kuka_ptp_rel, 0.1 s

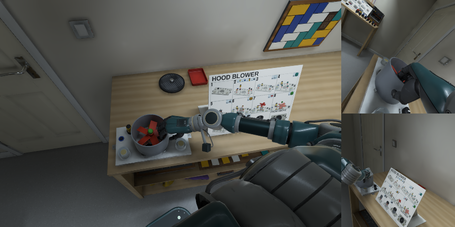R joints -11 65 -25 112 109 -22 -69, 392 -180 979, 22 30 -93, 53 76 38, 23, tips 15 28 124, 21 66 126, 4 66 125, -12 66 121, -28 69 109. Torso joints 902. Base. Head -30 55. Camera 114 -41 1612, 49 -28 -83, -49 -87 0

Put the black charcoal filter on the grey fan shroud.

PTP_REL {A1 0.08, A2 0.19, A3 0.01, A4 0.15, A5 -0.02, A6 0.02, A7 0.24}
GRIP(23.7)
